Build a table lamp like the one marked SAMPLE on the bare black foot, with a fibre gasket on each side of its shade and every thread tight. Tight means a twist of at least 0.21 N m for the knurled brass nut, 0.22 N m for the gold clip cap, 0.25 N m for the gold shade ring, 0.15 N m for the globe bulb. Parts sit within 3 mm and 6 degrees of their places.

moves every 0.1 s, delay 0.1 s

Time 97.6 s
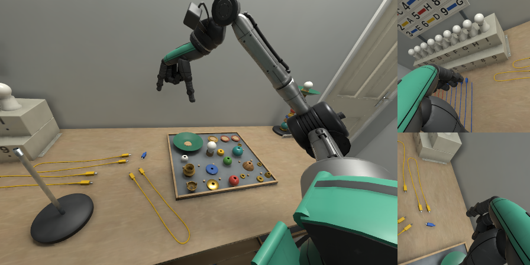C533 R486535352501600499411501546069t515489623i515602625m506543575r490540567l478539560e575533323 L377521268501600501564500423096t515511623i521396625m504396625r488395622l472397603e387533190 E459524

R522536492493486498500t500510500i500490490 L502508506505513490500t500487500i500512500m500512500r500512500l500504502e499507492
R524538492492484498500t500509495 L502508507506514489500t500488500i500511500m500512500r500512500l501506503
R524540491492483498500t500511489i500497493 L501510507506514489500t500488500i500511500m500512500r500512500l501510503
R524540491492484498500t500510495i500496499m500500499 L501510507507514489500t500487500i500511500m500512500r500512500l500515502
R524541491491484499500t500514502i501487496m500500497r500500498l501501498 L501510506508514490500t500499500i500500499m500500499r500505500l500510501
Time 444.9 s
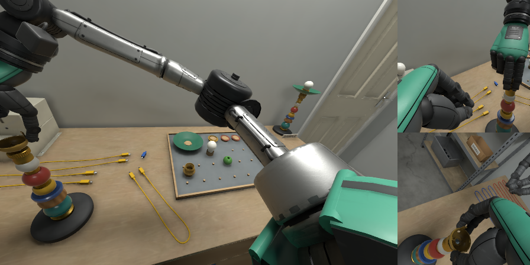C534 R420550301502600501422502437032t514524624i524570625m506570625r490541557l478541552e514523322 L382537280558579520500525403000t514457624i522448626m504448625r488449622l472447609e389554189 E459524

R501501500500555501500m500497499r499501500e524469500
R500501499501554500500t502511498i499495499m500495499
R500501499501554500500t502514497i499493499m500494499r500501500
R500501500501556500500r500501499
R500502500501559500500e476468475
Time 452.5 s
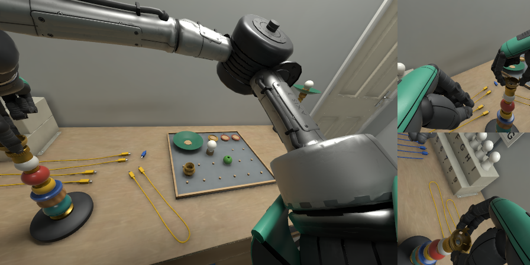C534 R420549301499600499424500565029t514524624i523568625m506568625r490542556l478542551e519501316 L382537279558579520500525403000t514457624i522448626m504448625r488449622l472447609e389554190 E459524

R500505500501528499500e480489484
R500505500500527499500e480490483
R500505500500527499500e479493483
R500505500500528499500e478496483
R500505500500528499500t506534488r500501500
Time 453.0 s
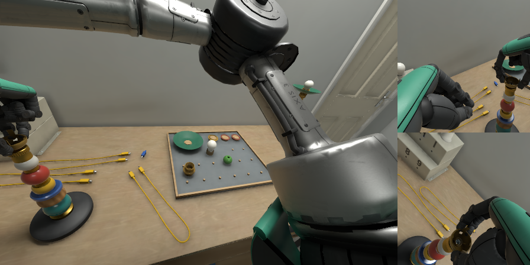C534 R420549301499600500460500592029t514524624i523568625m506568625r490542556l478542551e511497310 L382536279558579520500525403000t514457624i522448626m504448625r488449622l472447609e389554190 E459524

R500505500500528499500
R500505500500527499500
R500505500500527499500
R499505500500528499500
R499505499500528499500e477512486
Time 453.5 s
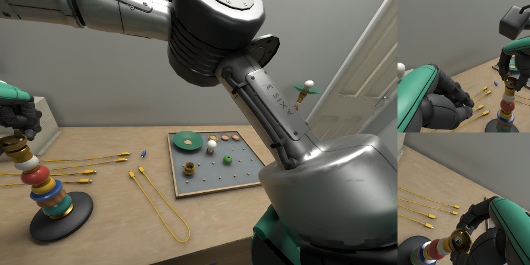C534 R420549301499600500509500600029t515524624i523568625m506568625r490543556l478542551e501497301 L382536279558579520500525403000t514457624i522448626m504448625r488449622l472447609e389554190 E459524

R499504499500527499500e477519490
R499505500500527499500e478516487
R499505500500527499500e481505479
R499505499500522499500e486498478
R499505499500512499500e493499487
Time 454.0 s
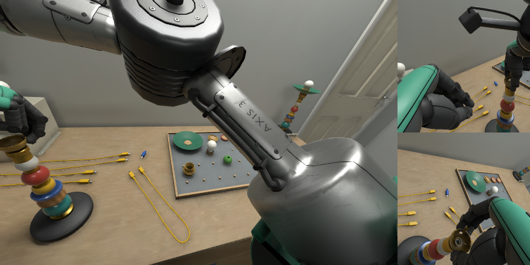C534 R420549301500600500558500581029t514524624i523568625m506568625r490543556l478542551e489502291 L382537280558579520500525403000t514457624i522448626m504448625r488449622l472447609e389554190 E459524

hold
hold
R499505500499500500500
hold
hold
R499503500500491499500t505527492i499488497m500487496e504501507
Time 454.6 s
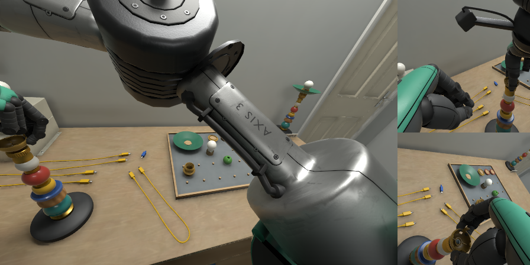C534 R420549301499600500561500579029t514524624i523568625m506568625r490543556l478542551e488502290 L382537280558579520500525403000t514457624i522448626m504448625r488449622l472447609e389554190 E459524

R500501500500480499500t502509498i500496499m500496499e511502518
R500501501499463500500t499500500i500501500m500501500
R499501501499448500500t499499500e535489532
R500501501500441500500t499499500i499502500m500502500
R501501500500440500500t500499500i500502500m500502500
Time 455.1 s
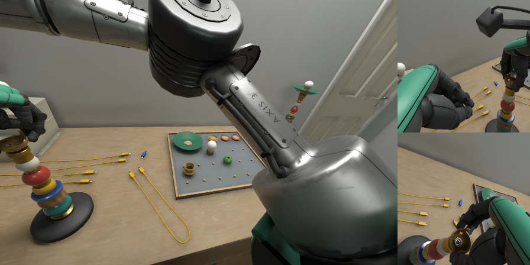C534 R420549301500600500504500600034t515521624i524570625m506570625r490543556l478542551e502499304 L382537280558579520500525403000t514457624i522448626m504448625r488449622l472447609e389554190 E459524

R501500500499440500500t499495500i500506500m500505500r500499501l500499501
R501499500499439500500m500505500r500500503
R500499500499439500500t500497500r500500504l501498505e539522530
R500499500499440501500r500499503l501499503
R500499500499442501500t501501500i500500501r500497504l501498504
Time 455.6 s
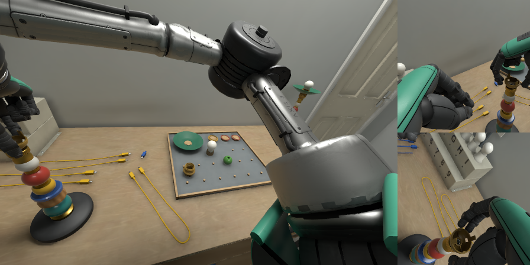C534 R420550301501600500412501548044t514517624i523576625m506575625r490543560l478540554e522509321 L382537280558579520500525403000t514457624i522448626m504448625r488449622l472447609e389554189 E459524

R500499501499444501500r500498504l501498503
R500499501499445500500r500499505e498526507
R500499501498446500500r500500502l500500502
R500499500498445500500r500500502e473519495
R500500500499442500500
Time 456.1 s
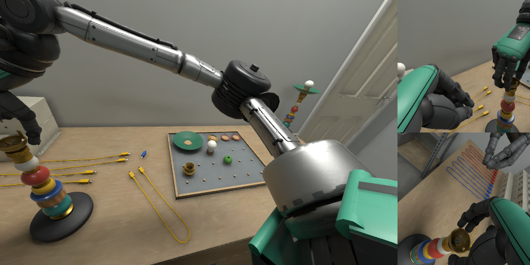C534 R420549301501600501409501460043t515517624i523575626m506576625r490540565l479538558e521520324 L382537279558579520500525403000t514457624i522448626m504448625r488449622l472447609e389554189 E459524

R499499499499449501500l500501501
R499500499498464500500
R501500499499479499500
R501500499500491500500
R501499500500498500500
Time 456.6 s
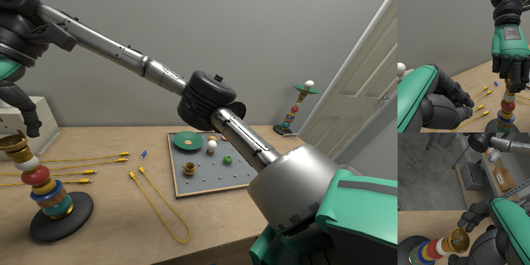C534 R420549301500600500463500407043t515517624i523575626m506576625r490540566l478539559e504525317 L382536279558579520500525403000t514457624i522448626m504448625r488449622l472447609e389554190 E459524

hold
hold
Rt500503500i500496500m500497500
R500500499501500499500t500505500i500494500m500495500
Rt500505500i500494500
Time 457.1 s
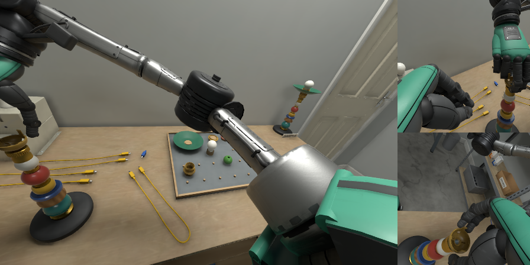C534 R420549301500600500464500407040t515519624i523573626m506574625r490540566l478539559e504525317 L382537279558579520500525403000t514457624i522448626m504448625r488449622l472447609e389554190 E459524

R501500500t500504500i500494500m500495500
Rt500499500i500498500m500495500
Rm500495500
Rt501513497i499492498m500495498r500500499l500500499
Rt502527493i499485496m500489496r500500497l501500497
Rt503536488i498480494m500484493
Rt502527492i498484495m500488495r500500497l501501497
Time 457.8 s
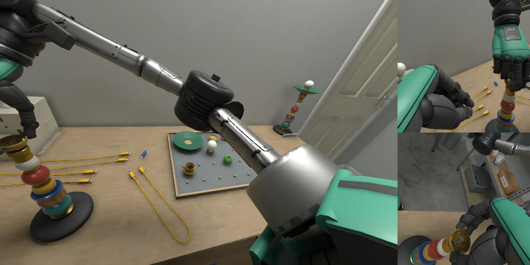C534 R421549301501600500464501407030t515523624i524568626m506568625r490540564l479539557e504525317 L382537279558579520500525403000t514457624i522448626m504448625r488449622l472447609e389554190 E459524

Rt502523493i498486496m500489495r500500497l501501498
Rl501501498
Rm499489496r500500497l500500498
R501500500500507500500e508498505
R501502500500518500500r500501497l500500498
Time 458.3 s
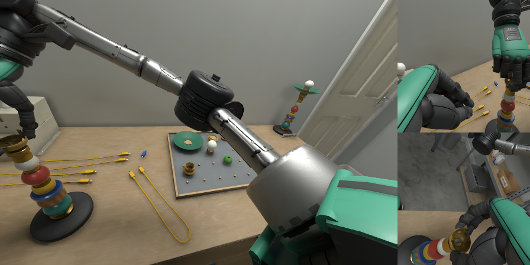C534 R421549301501600500463501407030t515523624i525568626m506568625r490540560l479540554e504525317 L382537279558579520500525403000t514457624i522448626m504448625r488449622l472447609e389554190 E459524

R500503500500525500500
R500503500500527500500t504525493i497485496m500488496r500501498l500501498
R500503500500527500500t505528491i497484495m500487495r500501498e524495510
R500503500500527500500t505532489i497482494m500485494l500501499
R500503500501527500500t505533488i497481494m500484494r499501499l500501499
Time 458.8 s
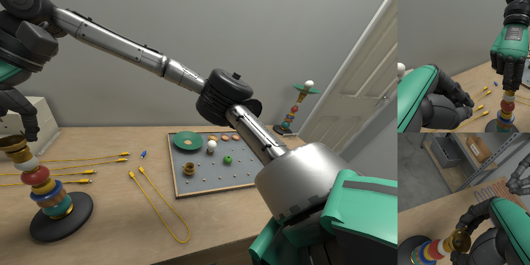C534 R420550301501600500426500433029t515524624i524568626m506568625r490541557l478541551e514524322 L382537279558579520500525403000t514457624i522448626m504448625r488449622l472447609e389554190 E459524

R500504500501528500500r499502499
R500503500500528500500m499485494e518487503
R500503500500528500500
R500504500500527500500
R500504500501527500500
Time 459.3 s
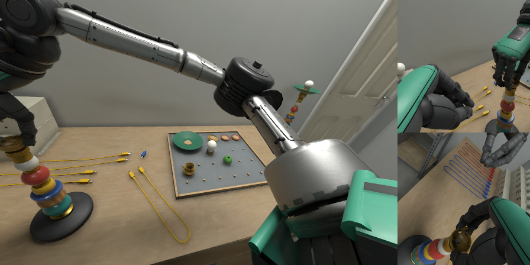C534 R420549301500600500402500482029t515524624i523568625m505568624r490543556l478542551e524516324 L382537279558579520500525403000t514457624i522448626m504448625r488449622l472447609e389554190 E459524

R500504500501528500500
R500504500501528500500
R500504501500523500500e499485494
R500504502500516500500t510533488m500484494
R500500501500497500500
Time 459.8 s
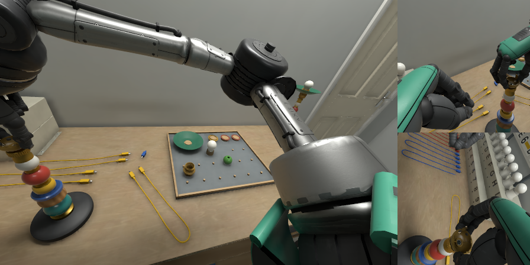C534 R420549301499600500402500521029t510524624i524567625m506569625r490543556l478542551e525509322 L382537279558579520500525403000t514457624i522448626m504448625r488449622l472447609e389554190 E459524

hold
hold
Rt510534487
hold
hold
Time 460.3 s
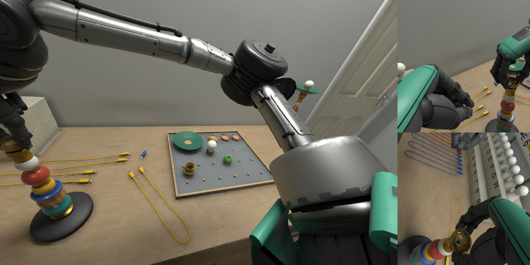C534 R420549301500600500401500516029t512524624i524567626m506569625r490543556l478542551e525509322 L382537279558579520500525403000t514457624i522448626m504448625r488449622l472447609e389554190 E459524

R500502500500505500500
R500505500500510500500
R500506500501514500500t511534487
R500505501501515499500
R500505501500512499500t514533488
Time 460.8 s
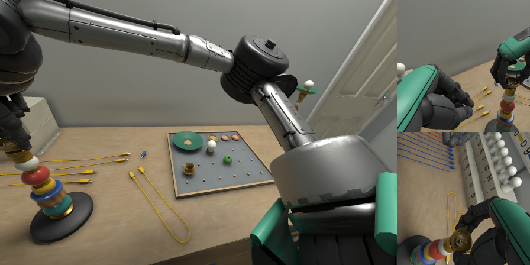C534 R420549301500600501405499531029t511524623i524567625m506569625r490543556l478542551e524507321 L382537279558579520500525403000t514457624i522448626m504448625r488449622l472447609e389554190 E459524

hold
R500505501
Rt515534487
hold
R499500500500500500500
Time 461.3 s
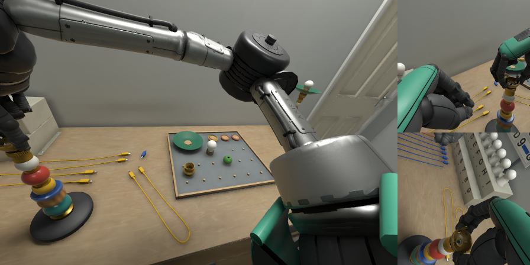C534 R420549301500600500406500535029t511524624i524567625m507569625r490543556l478542551e523507321 L382537279558579520500525403000t514457624i522448626m504448625r488449622l472447609e389554190 E459524

hold
Rt516534487i497481493
R500501500
R500500500500500500500
hold
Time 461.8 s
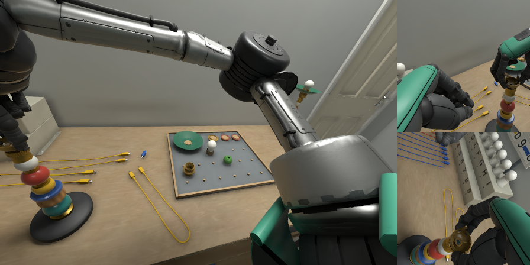C534 R420549300500600500406500534029t513524624i525567625m507569625r490543556l478542551e523507321 L382536279558579520500525403000t514457624i522448626m504448625r488449622l472447609e389554190 E459524

hold
hold
R500500500500500500500
hold
Rt515535486
hold
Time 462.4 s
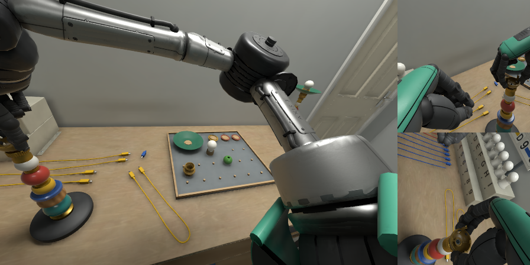C534 R420549301500600500405500532029t514524624i525567625m506569625r490543556l478542551e524507321 L382537279558579520500525403000t514457624i522448626m504448625r488449622l472447609e389554190 E459524

R500500499t513531489i496482494m499486495
R500502499500500500500t506515497i498492498m499494498
R500505499500496500500t499500500i501500500m500501500
R500505499500495500500t500499500i501501500
R500505500t500499500i500502500m501502500
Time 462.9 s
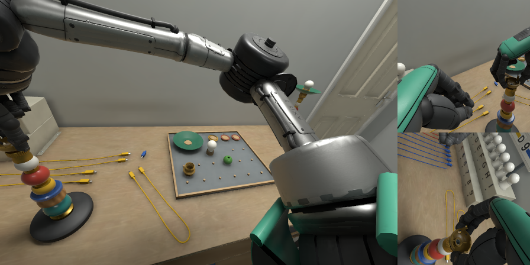C534 R420549301500600500404500529031t514523624i524568625m506569625r490543556l478542551e524508321 L382537279558579520500525403000t514457624i522448626m504448625r488449622l472447609e389554190 E459524

Rt500498500i500503500m500502500
Rt500496500i500504500m500504500
Rt501492500i500510500m500509500r500498504l500498504
Rt501489500i499513500m500513500l500499503
Rm500509500r500498507l501498506
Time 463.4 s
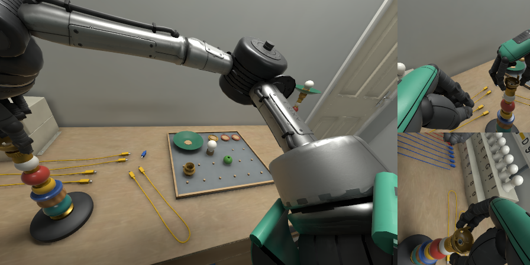C534 R420551301500600500404500527040t514518624i525573626m506574625r490543557l478541551e524509322 L382537279558579520500525403000t514457624i522448626m504448625r488449622l472447609e389554190 E459524

Rr500500504l501499503
Rr500500504
Rl500500502
Rr500500502
Rr500500502
R500499500t500503501i500498500m500499501r500499502l501500502
R500490500t500505500m500499500
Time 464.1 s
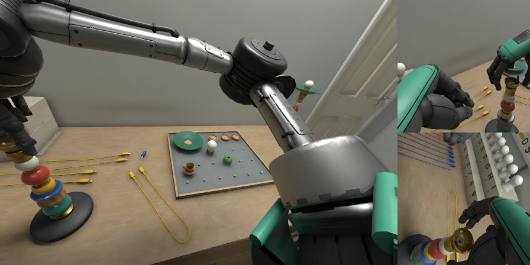C534 R420551301500600500404500527059t515510624i524583625m507583625r490541565l478539558e524509322 L382537279558579520500525403000t514457624i522448626m504448625r488449622l472447609e389554190 E459524

R502478501t500502500i500499500m500499500
R514475507500502500500t500504500i500498500m500498500
R530480515500506500500t500499500i500499500e528493504
R542488522500509500500e540496506
R546494524500510500500e544501506
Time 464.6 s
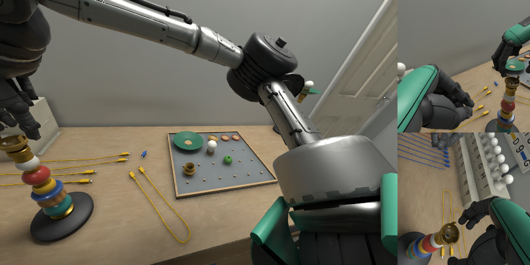C534 R429541305500600500405500533052t515514624i524581626m506581625r490540566l479539560e535506323 L382537280558579520500525403000t514457624i522448626m504448625r488449622l472447609e390554190 E459524

R547499525500510499500e545506505
R546500525500510499500e545508503
R546500525500510499500e544511501
R547500525500510499500e544512498
R548500525500510499500e543513495
